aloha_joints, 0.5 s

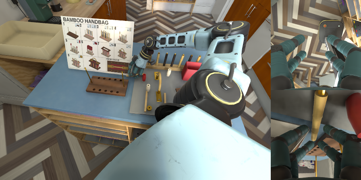R joints 100 91 -125 93 -61 50 22, 435 -438 34, 29 40 -87, -80 59 0, 27, tips 19 -22 131, 19 21 131, -19 11 131, -19 -11 131. L joints 155 67 -118 117 -55 108 -41, 343 279 370, 0 0 -100, 0 -100 0, 40, tips 19 28 131, 19 -28 131, -19 -28 131, -19 28 131. Torso joints 759. Base. Head -51 54. Camera 99 -57 569, 37 -45 -81, -77 -63 0
[2.700, 1.170, -2.063, 2.034, -0.952, 1.893, -0.710, 0.36, 0.019, 0.028, 0.131, 0.019, -0.028, 0.131, -0.019, -0.028, 0.131, -0.019, 0.028, 0.131, 1.747, 1.582, -2.180, 1.622, -1.066, 0.868, 0.389, 0.24, 0.019, -0.022, 0.131, 0.019, 0.021, 0.131, -0.019, 0.011, 0.131, -0.019, -0.011, 0.131, 0.759, 0.000, 0.000, 0.000, -0.883, 0.944]

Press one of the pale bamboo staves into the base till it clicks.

[2.698, 1.167, -2.064, 2.031, -0.952, 1.892, -0.711, 0.36, 0.019, 0.028, 0.131, 0.019, -0.028, 0.132, -0.019, -0.028, 0.132, -0.019, 0.028, 0.132, 1.744, 1.579, -2.182, 1.617, -1.062, 0.863, 0.385, 0.13, 0.019, -0.017, 0.131, 0.019, 0.012, 0.131, -0.019, 0.012, 0.131, -0.019, -0.012, 0.131, 0.759, 0.000, 0.000, 0.000, -0.882, 0.944]
